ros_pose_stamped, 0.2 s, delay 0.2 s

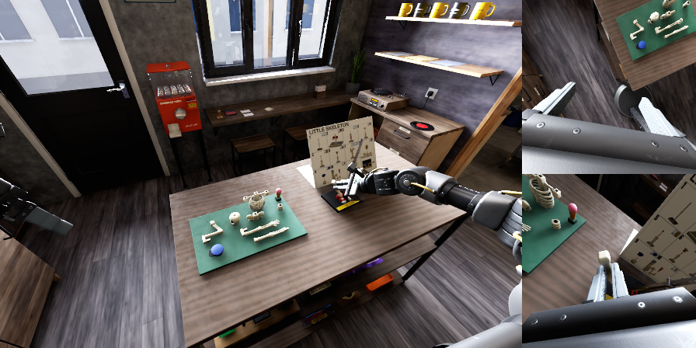R 648 -485 167, 73 24 -65, 64 -59 50, 11. L 457 298 442, 23 -13 -96, -50 -86 0, 110. Base. Camera 133 -23 732, 75 -20 -63, -26 -97 0
right_pose: {position: {x: 0.6483, y: -0.4845, z: 0.1667}, orientation: {x: 0.790, y: 0.445, z: 0.413, w: 0.082}}
right_gripper: {position: 0.0106}
left_pose: {position: {x: 0.4567, y: 0.2979, z: 0.4419}, orientation: {x: 0.957, y: -0.258, z: 0.128, w: 0.035}}
left_gripper: {position: 0.1100}
base: {forward: 0.0000, left: 0.0000, turn_left: 0.000}

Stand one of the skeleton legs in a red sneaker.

right_pose: {position: {x: 0.6641, y: -0.5189, z: 0.1722}, orientation: {x: 0.854, y: 0.225, z: 0.469, w: 0.010}}
right_gripper: {position: 0.0000}
left_pose: {position: {x: 0.4569, y: 0.2981, z: 0.4420}, orientation: {x: 0.957, y: -0.258, z: 0.128, w: 0.035}}
